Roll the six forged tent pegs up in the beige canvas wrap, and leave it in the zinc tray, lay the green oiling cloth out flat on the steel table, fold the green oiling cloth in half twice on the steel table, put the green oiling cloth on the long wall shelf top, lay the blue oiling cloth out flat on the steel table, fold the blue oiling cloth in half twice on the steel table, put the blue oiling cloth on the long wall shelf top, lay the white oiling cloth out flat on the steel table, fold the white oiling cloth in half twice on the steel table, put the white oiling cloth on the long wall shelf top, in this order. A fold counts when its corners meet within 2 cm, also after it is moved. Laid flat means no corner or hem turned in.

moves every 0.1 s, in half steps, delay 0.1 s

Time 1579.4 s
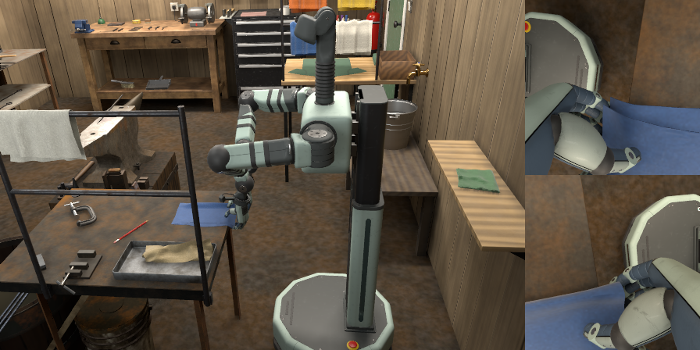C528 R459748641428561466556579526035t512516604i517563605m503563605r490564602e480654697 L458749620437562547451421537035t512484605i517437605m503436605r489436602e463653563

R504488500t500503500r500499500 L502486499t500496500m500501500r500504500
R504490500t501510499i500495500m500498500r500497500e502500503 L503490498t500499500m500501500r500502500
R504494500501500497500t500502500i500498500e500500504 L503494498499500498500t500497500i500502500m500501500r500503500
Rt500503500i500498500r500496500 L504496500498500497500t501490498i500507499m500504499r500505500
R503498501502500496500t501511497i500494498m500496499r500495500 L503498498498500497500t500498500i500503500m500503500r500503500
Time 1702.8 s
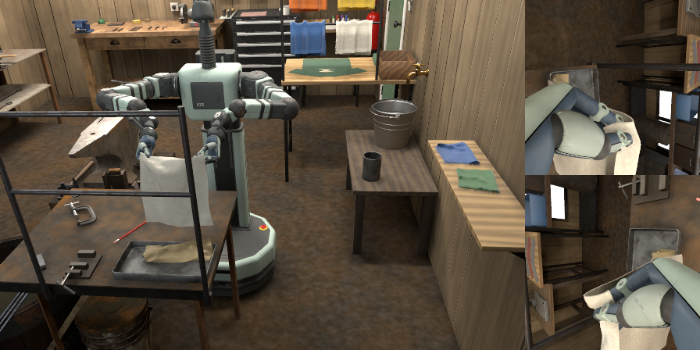C528 R395664593544487411458585467000t512536605i518543606m504542606r489539603e336644691 L440664589439487422467415540000t513466605i519458606m503463604r490462603e518654671

R503526501512502500500 L503526501512498498500e484514495
R500540509512500498500 L500540509513498499500e487512498
R501550513512502498500 L501552513512496500500
R501556518512502498500e502528496 L501558518511496499500
R503554521512502498500 L501554522512498498500
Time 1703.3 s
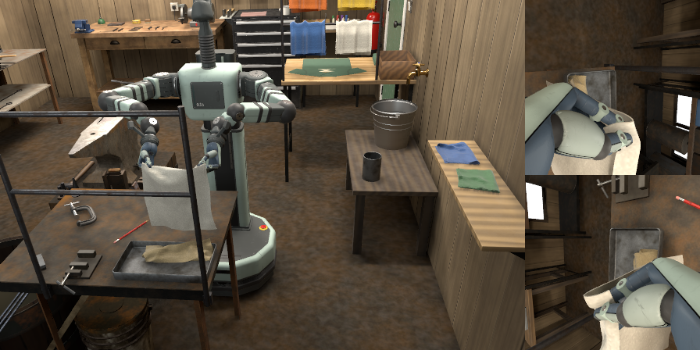C528 R396676594542498409459589479000t512536605i518543606m504542606r489539603e339647689 L441676590441498420464411529000t513466605i519458606m503463604r490462603e515658670

R502546524513502499500 L502544524513498499500
R502538529515502498500 L502538529515498498500
R504538535515502498500 L504536535515498498500
R504536539516504500500 L504534539515498498500
R504534544516504500500 L504534544517496497500
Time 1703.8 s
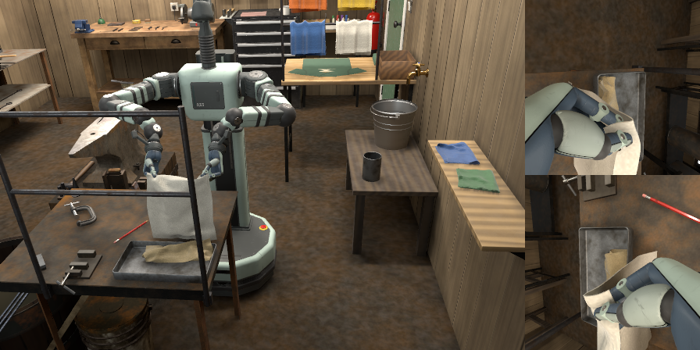C528 R396687601540508409460591490000t512536605i518543606m504542606r489539603e339650689 L441687597442508419463409518000t513466605i519458606m503463604r490462603e515660670

R505532545516502500500 L505534545517496497500
R504534548517502497500 L503532546515498498500
R506534547517502497500 L503532546515498498500
R505534545516502500500 L503532546515498498500e499492498
R504534544516504500500 L504534544517498497500e498484497
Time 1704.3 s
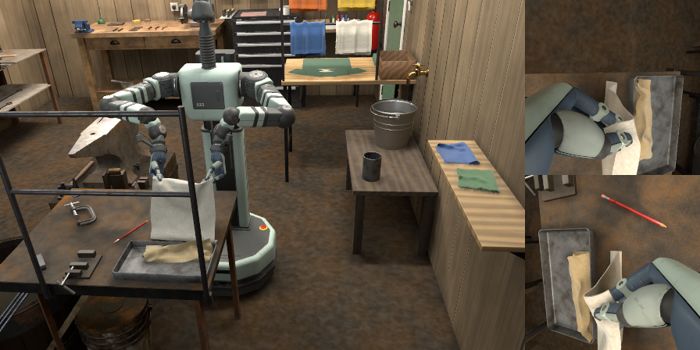C528 R397698614538522410461592506000t512536605i518543606m504542606r489539603e339651689 L443697610444522420461408502000t513466605i519458606m503464604r490462603e515661671

R505534541516504500500 L505534541517496497500e497480495
R505534541516504500500 L502534540517496497500e494484494
R505534541516504500500 L502532540517496497500e494484494
R505534541516502500500 L502534540517496497500e494484494
R505534541518502499500e509496495 L503534542516496496500e492482493
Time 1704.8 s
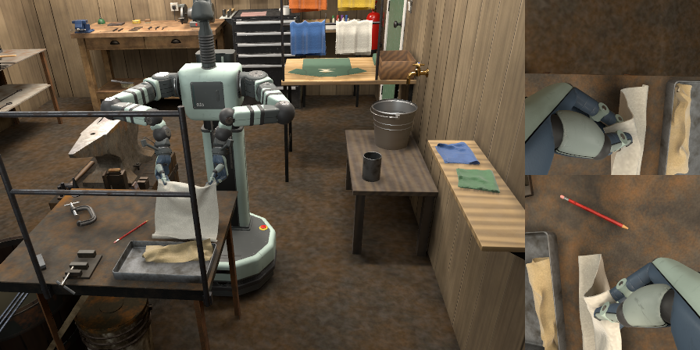C528 R399708624536535413462590521000t512536605i518543606m504542606r489539603e340653688 L444708620448536423459410486000t513466605i519458606m503464604r490462603e514657669

R505534541518504499500e509484492 L503534542514496497500e488486495
R505532541516504500500e511482491 L505534541517496497500e489488497
R505532541516504500500e512486493 L505534541517496497500e493486495
R503532542516504500500e512490493 L505532541517496497500e489486497
R503532542516504500500e510496494 L503532542517498497500e491488496
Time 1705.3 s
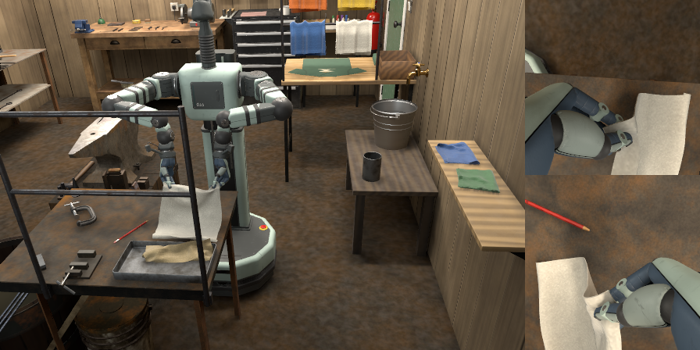C528 R400717635533548419463586536000t512536605i518542606m504542605r489539603e343649686 L445717631452548427457414472000t513466605i519458606m503464604r490462603e511653668

R505532541516504500500e513496495 L500532541515498498500e490486494
R505532541516504500500e512496493 L502532540514496497500e484486493
R503532542516502500500e510502494 L503532542516496496500e485492494
R504532544516502500500 L504532544516498496500e485494494
R504532544516502500500 L504532544514498497500e485492494
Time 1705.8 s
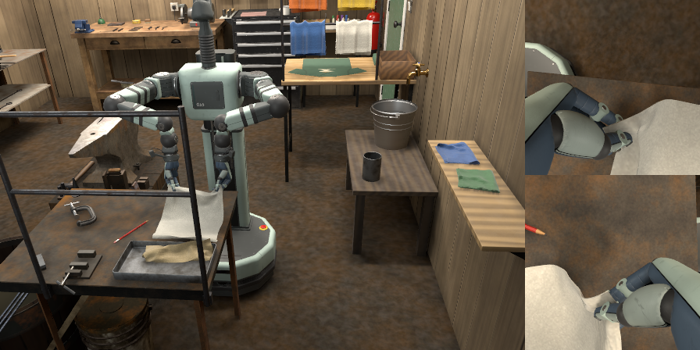C528 R401727646531560426465580549000t512536605i518542606m504542605r489539603e345650685 L446727642455560434455421459000t513466605i519458606m503464604r490462603e508650667

R506532543514502501500 L503532542514498497500
R504534544515502503500 L503532542514498497500
R504534544515502503500e512510493 L504534544514498497500
R506530543514502501500e512502493 L504532544514498497500
R504528544514502501500e515502494 L505530545516498496500
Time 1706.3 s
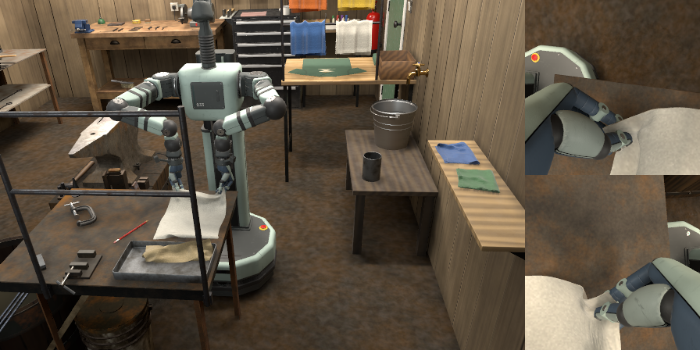C528 R402736656529569433465572559000t512536605i518542606m504542605r489539603e347653684 L447735652458569440454427449000t513466605i519457606m503464604r490462603e505651666

R505526545514502501500e511512496 L503526546513498495500
R506524547514502501500 L503524546513498495500
R504522548514502501500 L503520546512498498500
R504516544510500501500 L504516544508500498500
R504510539 L504510539505500497500
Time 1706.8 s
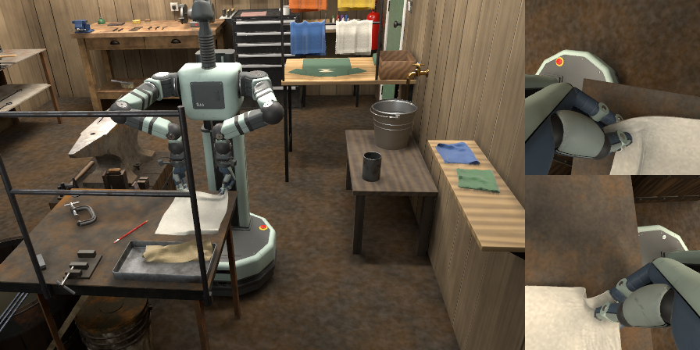C528 R403743669527577443465563569000t512536605i518542606m504542605r489539603e351656682 L448743665462577449452436440000t513466605i519457606m503464604r490462603e503657666

R503506530503500501500 L503506530
R501502518 L502504520
R500500509 Le499496498
hold
hold
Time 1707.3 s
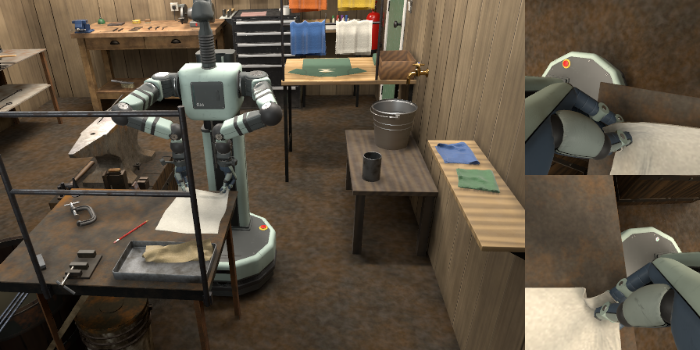C528 R404744674527578444465562570000t512536605i518542606m504542605r489539603e351657682 L449744670462578450451437439000t513466605i519457606m503464604r490462603e501657666

hold
hold
hold
R500500500 L500500500
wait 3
R501498502 L500498500
R500498500t504531485
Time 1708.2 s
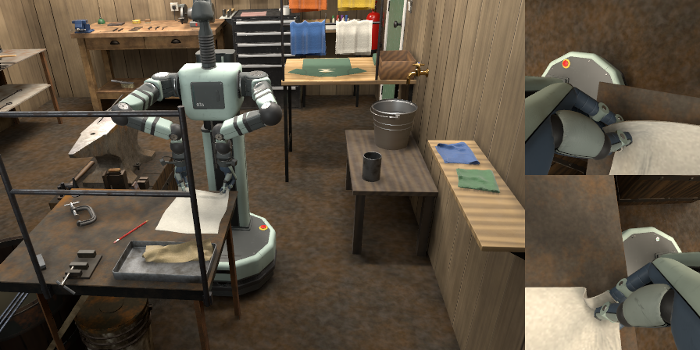C528 R404744673527578444465562570000t512536605i518542606m504542605r489539603e351657682 L449744669463578450451438439000t513466605i519457606m503464604r490462603e501657666

R501496497t503523490i499488495m499495497r500502500 L499496498t502479490i498513494m501502498r500498500
R502496495t502511496i499494498m499498499r500503500 L498496497t500489496i499506497m500498500r500497500
R502496496t501498499i498503500m499504500r500507500 L497496495t500501500i500497500m500491502r500490501
R502496496t501500499i497501500m500499499r500502500 L496496498t500500501i502500500m500493502r500495500
R502494496t502498499i498502499m501502499r500504500 L496496498t500504500i500497499m501490501r500495499
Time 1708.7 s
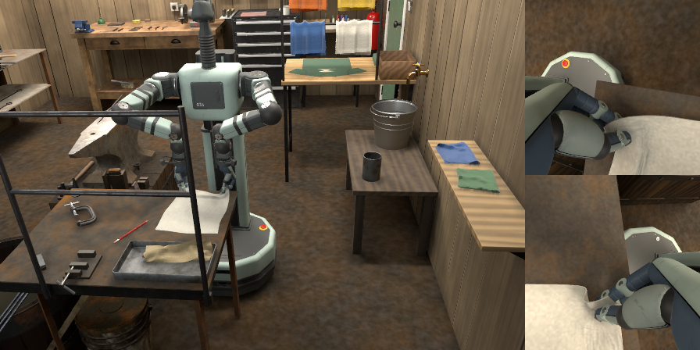C528 R404744672527578444465562570000t511534605i518543606m503544606r489544602e351657682 L448744668463578450451438439000t513466605i518454606m503457605r489454603e501656666

R503494498t502501499i499501499m501499499r500501500 L497496499t500502500i500500499m501494500r500500499
Rt503498499i499508500m501503500r500504500 L497496499t500505500i500496499m501495500r500496500
R503496501t503500499i499507499m500501500r500501500 L498494501t500502500i500498500m500499500r500498500
Rt503497499i499512498m500504500r500504500 L498494501t500504500i500496500m500497500r500495500
R501496502t500498500i501503499r500502500 Lt500501500i500498500m500499500r500498500
